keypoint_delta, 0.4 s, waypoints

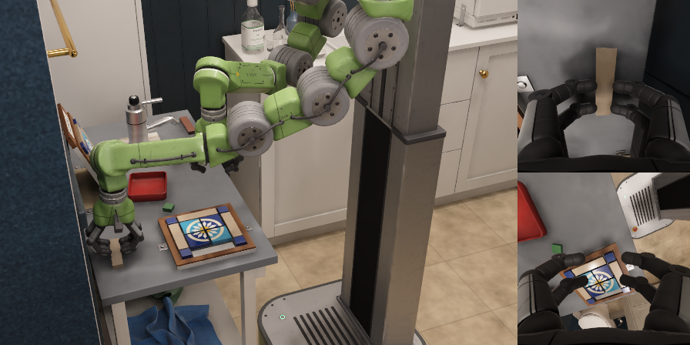R -113 930 1460, 0 100 0, 100 0 -7, 46, tips 18 -31 131, 18 31 131, -18 31 131, -18 -31 130. L -346 1044 1288, -8 100 -2, -96 -8 -28, 19, tips 18 18 130, 18 -17 130, -18 -17 130, -18 18 130. Base. Camera 1049, 0 54 84, 100 1 0

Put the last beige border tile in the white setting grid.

R500500500t500500500i500500500m500500500r500500500 L521468499514501507486498496t500497499i500505497m500506497r500493497 B500500500
